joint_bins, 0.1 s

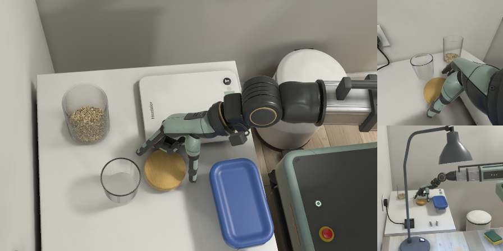R joints 10 83 72 61 16 -36 28, 736 -49 38, 33 47 -82, 82 -58 0, 72, tips 15 -12 123, 16 105 124, 6 44 74, -10 40 66. Torso joints 507. Camera 845 260 923, -17 -40 -90, -98 15 12

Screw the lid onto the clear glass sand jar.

128 127 128 128 128 129 128 191 128 128 128 128 128 128 128 128 128 128 128 128 128
